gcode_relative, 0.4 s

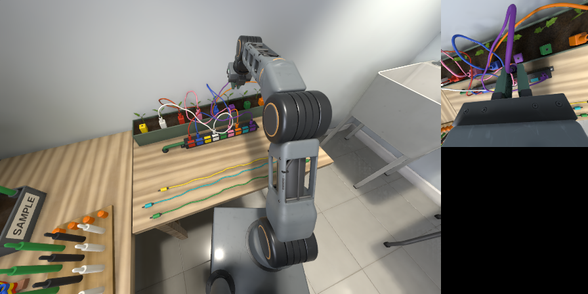R 650 110 239, 41 14 -90, 20 -98 -6, 13. Base. Head 1 53. Camera 15 167 603, 60 1 -80, 2 -100 0

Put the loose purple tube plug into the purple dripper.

G91 G1 X-6.5 Y-1.1 Z-61.6 A-2.1 B-4.2 C3.3 S0.4
